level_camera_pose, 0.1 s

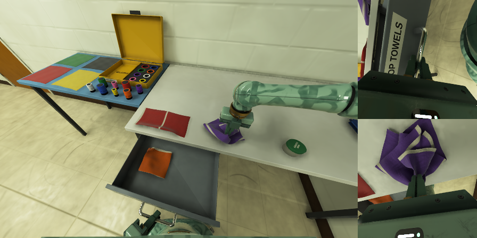R 222 440 312, 1 100 0, 95 -1 -31, 2. L -87 603 21, 55 51 66, -14 84 -53, 12. Base. Head 0 49. Camera 1300, 0 75 66, 100 0 0
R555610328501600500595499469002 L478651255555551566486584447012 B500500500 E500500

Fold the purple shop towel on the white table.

R555610328501600501595499469000 L478651255555551566486584447000
